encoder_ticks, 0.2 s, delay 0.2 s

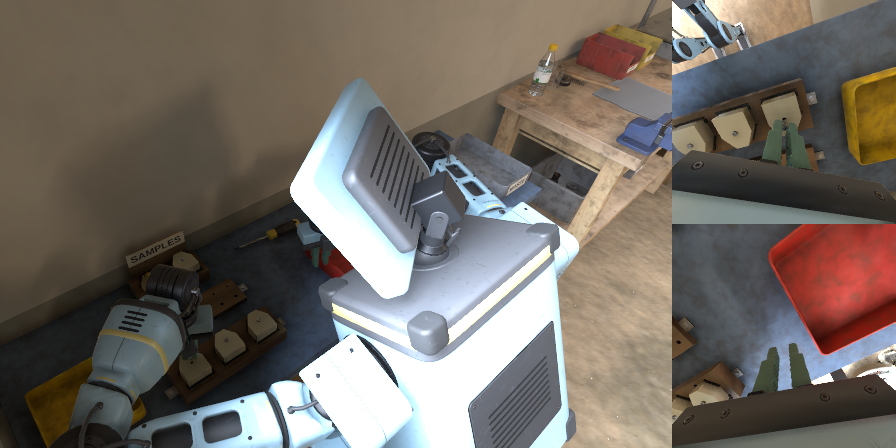R joints 122 21 -90 110 94 -90 107, 421 -35 99, 0 1 -100, -30 -95 0, 15. L joints 133 75 -102 128 -85 90 23, 389 341 98, -1 0 -100, 50 87 0, 7. Torso joints 392. Base. Camera -166 515 973, 52 -52 -68, -66 -75 7
3433,2287,1024,3300,3117,1027,3263,15,3562,2899,884,3501,1078,3070,2305,7,392,0,0,2048

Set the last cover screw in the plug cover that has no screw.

3433,2287,1024,3300,3117,1027,3263,15,3545,2900,877,3501,1060,3054,2304,0,392,0,0,2048
